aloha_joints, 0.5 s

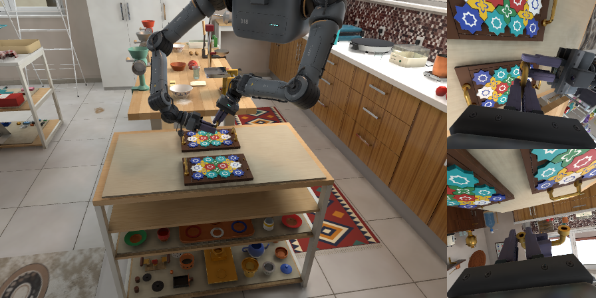R joints 38 42 -87 78 -61 40 -14, 224 -129 144, -54 76 -35, -82 -58 0, 19. L joints 40 9 -111 107 -18 -67 -7, 183 -139 165, 29 -41 -87, 50 -70 50, 10. Torso joints 606. Base. Camera 1217 621 785, -70 -49 -51, -58 81 2
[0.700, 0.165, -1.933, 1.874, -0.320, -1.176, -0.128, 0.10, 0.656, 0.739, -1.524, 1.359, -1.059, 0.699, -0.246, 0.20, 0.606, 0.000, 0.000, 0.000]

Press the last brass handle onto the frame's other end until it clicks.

[0.699, 0.165, -1.933, 1.874, -0.320, -1.177, -0.127, 0.00, 0.656, 0.739, -1.525, 1.358, -1.059, 0.699, -0.246, 0.34, 0.606, 0.000, 0.000, 0.000]
